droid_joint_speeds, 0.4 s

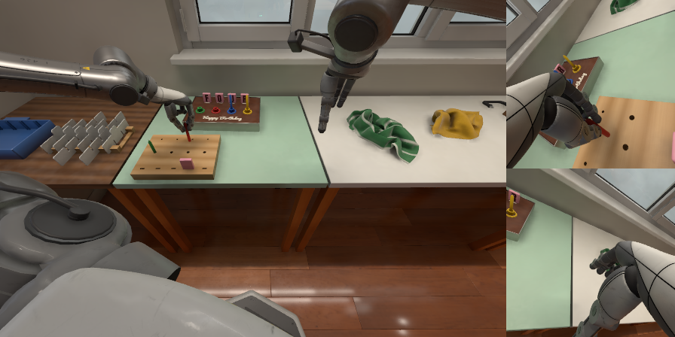R joints 106 37 -69 98 -105 92 -98, 559 53 247, 0 0 -100, 100 0 0, 104, tips 9 -10 133, 25 112 135, 7 113 135, -11 113 131. L joints 46 116 -58 131 90 -33 19, 494 468 122, 0 0 -100, -94 33 0, 1, tips 17 -41 134, 26 -59 135, 7 -58 135, -11 -44 67. Torso joints 570. Base. Camera 124 36 487, 61 29 -74, 43 -90 0

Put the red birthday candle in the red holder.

[0.00, 0.01, 0.00, 0.01, 0.00, 0.00, 0.01, 0.00, 0.000, 0.000, 0.000, 0.000, 0.000, 0.000, 0.000, 0.000, 0.000, 0.000, 0.000, 0.000, 0.19, -0.61, 0.21, -0.70, 0.16, -0.51, -0.34, 1.00, 0.000, 0.000, 0.000, 0.000, 0.000, 0.000, 0.000, 0.000, 0.000, 0.000, 0.000, 0.000, 0.000, 0.000, 0.000, 0.000]
